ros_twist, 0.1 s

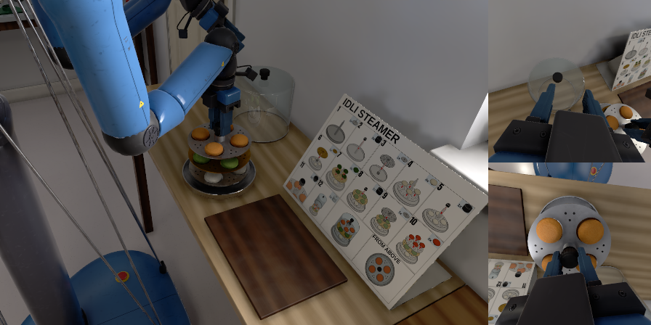R 391 -3 165, 0 0 -100, -28 96 0, 31. L 533 181 303, 66 -38 -65, -50 -87 0, 52. Base. Camera 16 -785 744, 39 68 -63, 88 -47 5

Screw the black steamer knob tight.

right_twist: {linear: {x: 0.000, y: 0.000, z: 0.000}, angular: {x: 0.00, y: -0.01, z: -2.02}}
right_gripper: {position: 0.021}
left_twist: {linear: {x: 0.000, y: 0.000, z: 0.000}, angular: {x: 0.00, y: 0.00, z: 0.00}}
left_gripper: {position: 0.052}
cmd_vel: {linear: {x: 0.000, y: 0.000}, angular: {z: 0.00}}
